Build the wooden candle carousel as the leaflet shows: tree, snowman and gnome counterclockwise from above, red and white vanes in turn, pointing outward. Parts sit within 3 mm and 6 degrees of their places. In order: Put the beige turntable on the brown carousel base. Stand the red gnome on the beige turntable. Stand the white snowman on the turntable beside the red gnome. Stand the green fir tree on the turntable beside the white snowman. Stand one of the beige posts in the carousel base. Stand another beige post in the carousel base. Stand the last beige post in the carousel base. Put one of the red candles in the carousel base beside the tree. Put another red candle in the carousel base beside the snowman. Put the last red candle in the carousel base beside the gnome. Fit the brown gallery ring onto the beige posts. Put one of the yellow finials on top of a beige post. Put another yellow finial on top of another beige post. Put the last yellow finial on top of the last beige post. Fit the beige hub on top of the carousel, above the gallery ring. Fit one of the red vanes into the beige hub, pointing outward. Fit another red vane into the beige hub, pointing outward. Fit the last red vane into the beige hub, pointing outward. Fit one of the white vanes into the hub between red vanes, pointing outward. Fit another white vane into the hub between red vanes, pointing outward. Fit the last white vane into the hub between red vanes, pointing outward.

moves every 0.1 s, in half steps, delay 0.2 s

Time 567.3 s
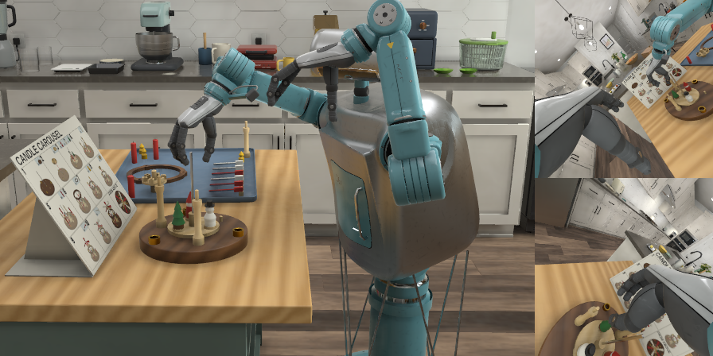C517 R460601612497600496413496452036t515521624i524572626m506572625e478571698 L518565562474597503596526488096t515512623i521394624m504394625e566590531

R460506629e492518621
R462510630e502524620
R460512629e511530616
R460512629e519532609
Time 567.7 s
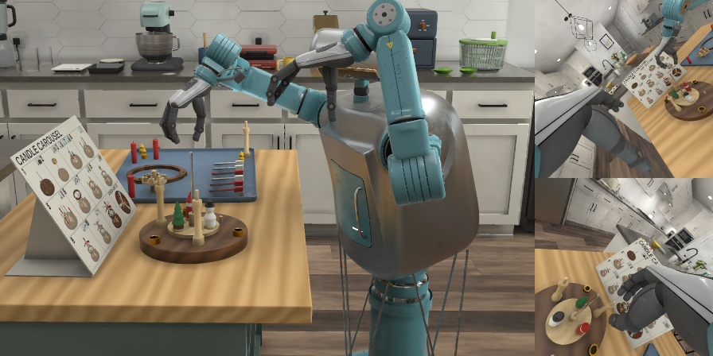C517 R451598638498600496413496451036t515521624i524572626m506572625e474572723 L518565562474597503596526488096t515512623i521394624m504394625e566590531

R460512629503500499500e528532605
R460512629e534532595
R460512629e540532589
R460512629501500498500e545532583
